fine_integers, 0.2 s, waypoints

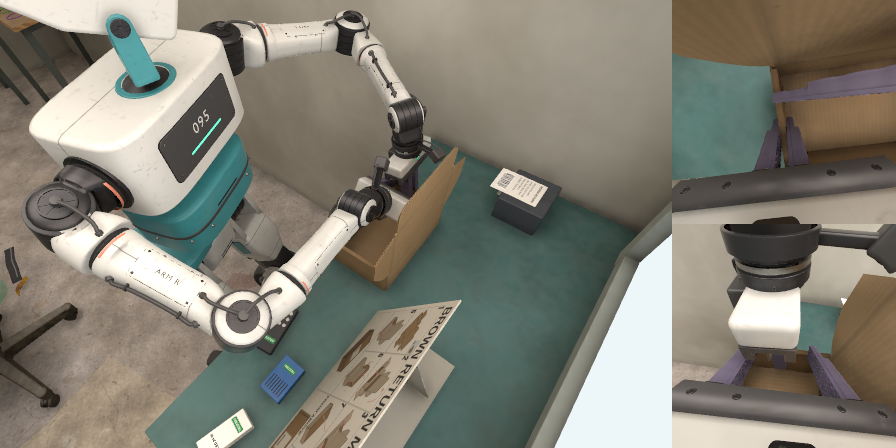R 497 215 88, 26 78 -57, 95 -32 0, 83. L 499 226 38, 12 -2 -99, -32 -95 -2, 10. Base. Camera 590 -421 826, -25 53 -81, 94 34 -7
49723,21468,8823,-19420,-13880,-10123,8292,49909,22643,3820,30924,-5042,1996,963,0,0,0

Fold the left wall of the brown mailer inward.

49690,21430,8877,-19425,-13896,-10119,8292,49858,22653,3652,30951,-5052,1954,873,-1,-7,-2
